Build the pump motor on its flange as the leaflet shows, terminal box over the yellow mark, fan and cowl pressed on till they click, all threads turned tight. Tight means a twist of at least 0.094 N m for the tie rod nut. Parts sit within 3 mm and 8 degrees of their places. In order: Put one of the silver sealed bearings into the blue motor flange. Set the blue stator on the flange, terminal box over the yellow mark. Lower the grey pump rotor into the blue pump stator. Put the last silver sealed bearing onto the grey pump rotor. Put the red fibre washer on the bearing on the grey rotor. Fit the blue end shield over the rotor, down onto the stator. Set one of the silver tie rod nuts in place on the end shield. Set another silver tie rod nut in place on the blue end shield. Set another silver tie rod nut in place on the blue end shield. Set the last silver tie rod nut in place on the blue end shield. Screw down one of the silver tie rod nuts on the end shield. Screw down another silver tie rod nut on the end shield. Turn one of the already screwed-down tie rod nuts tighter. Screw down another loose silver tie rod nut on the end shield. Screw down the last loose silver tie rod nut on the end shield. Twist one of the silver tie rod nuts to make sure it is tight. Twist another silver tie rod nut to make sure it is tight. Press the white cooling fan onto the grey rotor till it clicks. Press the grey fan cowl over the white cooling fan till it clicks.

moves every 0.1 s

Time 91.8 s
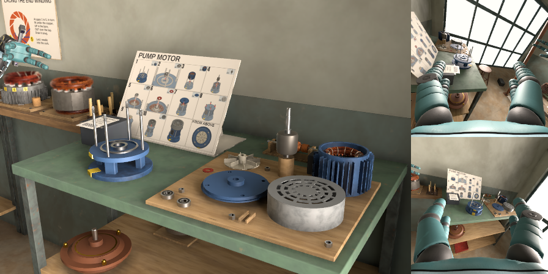C518 R328530478586507551550468420112t519434631i519566631m481566631r481434631e235587443 L351551613559507419424469442112t519566631i519434631m481434631r481566631e272603635

R499499500 L499499500
R499500500 B502498503
B506494510
B512487520
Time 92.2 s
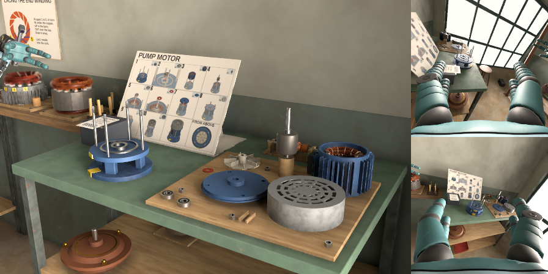C518 R330529479585507553552468421112t519434631i519566631m481566631r481434631e237587442 L351551614560507420426468441112t519566631i519434631m481434631r481566631e272603635

L500500498 B518480531
B524474542
B530469551
B536464558
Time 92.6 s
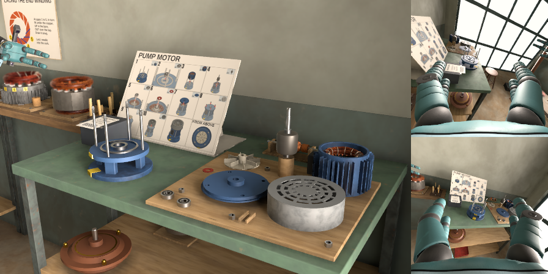C518 R346529479577507563562468428112t519434631i519566631m481566631r481434631e257587432 L350551615570507429434469432112t519566631i519434631m481434631r481566631e269603627

B540460565
B544456572
B547454577
B550452580
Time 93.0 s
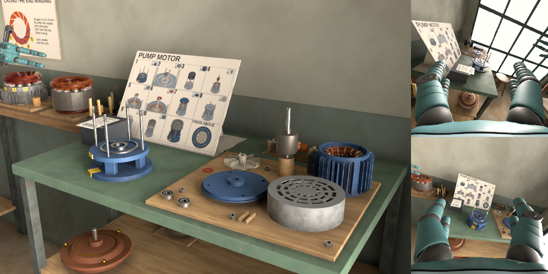C518 R370530482564507576574468441112t519434631i519566631m481566631r481434631e294587419 L348551617582507443447469421112t519566631i519434631m481434631r481566631e267603612

B551451582
B551450583
B550451583
B549452580
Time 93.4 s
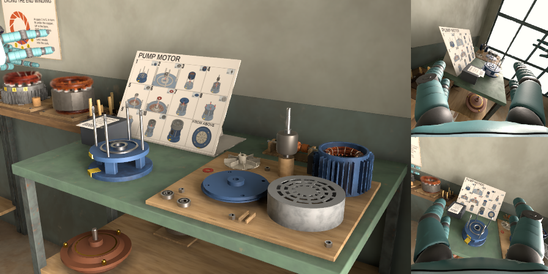C518 R403530495542507591587468463112t519434631i519566631m481566631r481434631e341587414 L346551619594507467471469410112t519566631i519434631m481434631r481566631e267603595

B547454576
B544457571
B540461565
B535465558
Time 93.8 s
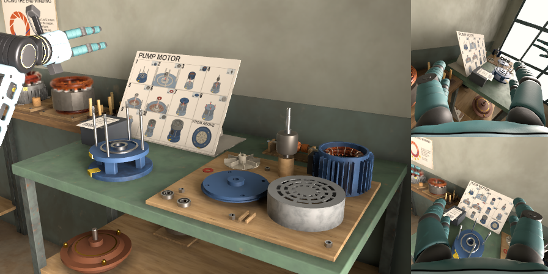C518 R422530508524507597592468479112t519434631i519566631m481566631r481434631e381587418 L344551620598507484487469406112t519566631i519434631m481434631r481566631e271603580

B529469550
B524475541
B518481530
B512488520
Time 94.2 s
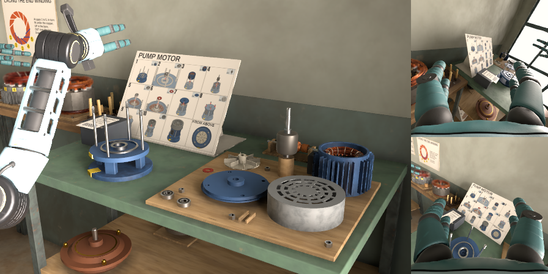C518 R434530520512507599594468491112t519434631i519566631m481566631r481434631e404587425 L342551621600507497500469405112t519566631i519434631m481434631r481566631e275603572

B505494510
hold
hold
hold
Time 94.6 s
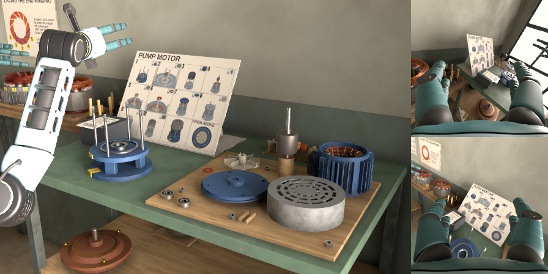C518 R434529521511507599594468492112t519434631i519566631m481566631r481434631e407587426 L341551621600507498501469405112t519566631i519434631m481434631r481566631e276603571

hold
hold
R501500500500500501500
R503502505499500503500
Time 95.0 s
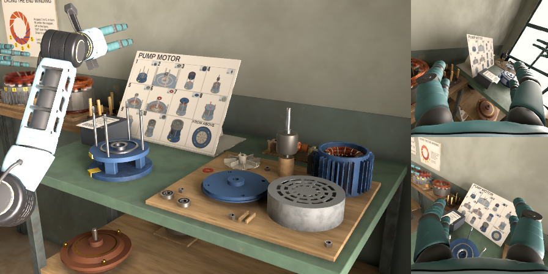C518 R435530521511507599595468492112t519434631i519566631m481566631r481434631e407587426 L341551621600507498501469405112t519566631i519434631m481434631r481566631e276603571

R509506513497499507500
R516512522494499512500
R524518530491499516500
R530525537488501520500e524478520
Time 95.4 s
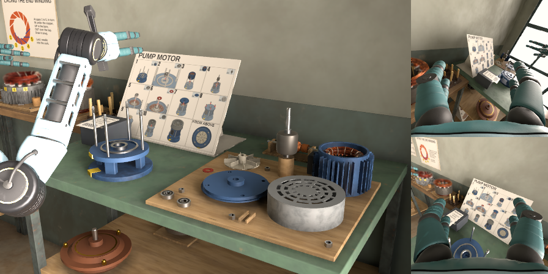C518 R441535530507516598598482495112t519434631i519566631m481566631r481434631e412583430 L341551621600507498501469405112t519566631i519434631m481434631r481566631e276603571

R536532541484503522500e527471522
R543540540479508523500e529463522
R552547534475513523500e528457521
R562551521473520522500e526452519
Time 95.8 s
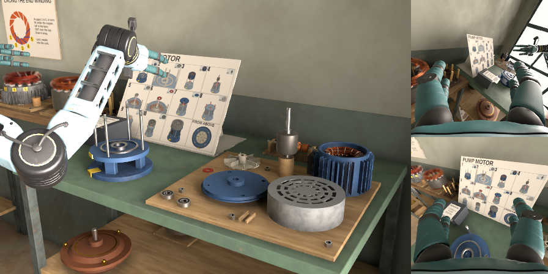C518 R457550544508542590599508488112t519434631i519566631m481566631r481434631e421572438 L341551621600507499501469405112t519566631i519434631m481434631r481566631e276603571

R574550502472527519500e523447516
R585544480472534516500e518446512
R593533455473540512500e514443508
R596518432476544508500e509446504
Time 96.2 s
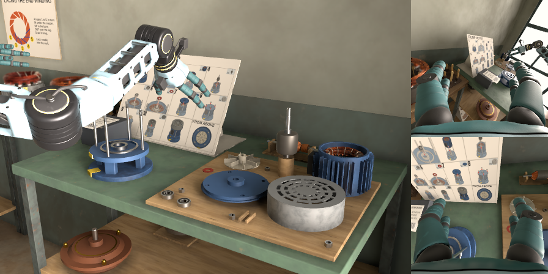C518 R482565539523569569587517453112t519434631i519566631m481566631r481434631e428554443 L341551621600507499501469405112t519566631i519434631m481434631r481566631e276603571

R593502413480546504500e505449501 Le500500502
R584488402484546501500e501454498
R571478399488543499500e499459497
R555473405491539497500e497466495
